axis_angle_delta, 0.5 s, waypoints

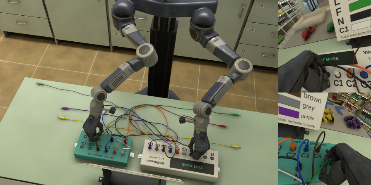R 659 -226 62, 8 23 -97, 90 -44 -3, 2, tips 18 34 106, 18 59 108, 6 43 74, -10 40 66, -21 39 59. L 668 245 76, 11 -22 -97, -91 -41 -1, 2, tips 17 -35 107, 18 -60 108, 6 -44 74, -10 -40 66, -21 -39 60. Base. Camera 1362 103 1427, -60 -10 -80, -18 98 1

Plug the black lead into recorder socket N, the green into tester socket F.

right position: 0.0 -0.2 -0.1; gripper: 0.0; thumb: 0.2 1.7 -1.0; index: 0.4 -1.7 -1.0; middle: 0.0 0.0 -0.3; ring: 0.0 0.0 -0.3; little: 0.0 0.0 -0.2
left position: 0.1 0.1 -0.1; rotation: -0.82 0.57 -0.04 0.1; gripper: 0.0; thumb: 0.3 -1.8 -1.2; index: 0.4 1.9 -1.2; middle: 0.0 0.0 -0.3; ring: 0.0 0.0 -0.3; little: 0.1 0.0 -0.3
base: 0.0 0.0 0.0
